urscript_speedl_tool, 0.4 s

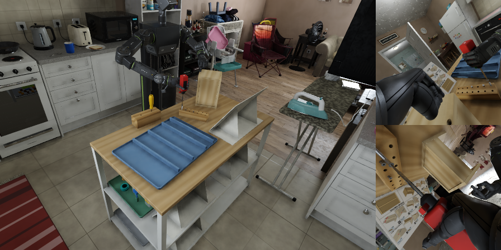R 41 619 1330, 73 5 -68, 68 10 73, 30, tips 12 -1 106, 22 45 100, 4 38 100, -12 39 99, -24 48 90. L 136 563 1517, 1 94 -34, -28 33 90, 0, tips 18 -37 67, 15 -40 105, 5 -37 63, -9 -34 56, -19 -32 50. Base. Camera 1646, 4 57 82, 100 -7 0

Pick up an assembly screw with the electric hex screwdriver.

speedl(in_tool([-0.062, -0.008, -0.001, 0.00, 0.00, 0.00]), a=5) # right
rq_move(207) # right
set_thumb([0.000, 0.000, 0.000]) # right
set_index([0.000, 0.000, 0.000]) # right
set_middle([0.000, 0.000, 0.000]) # right
set_ring([0.000, 0.000, 0.000]) # right
set_little([0.000, 0.000, 0.000]) # right
speedl(in_tool([0.000, 0.000, 0.000, 0.00, 0.00, 0.00]), a=5) # left
rq_move(255) # left
set_thumb([0.000, 0.000, 0.000]) # left
set_index([0.000, 0.000, 0.000]) # left
set_middle([0.000, 0.000, 0.000]) # left
set_ring([0.000, 0.000, 0.000]) # left
set_little([0.000, 0.000, 0.000]) # left
set_base([0.000, 0.000, 0.000])
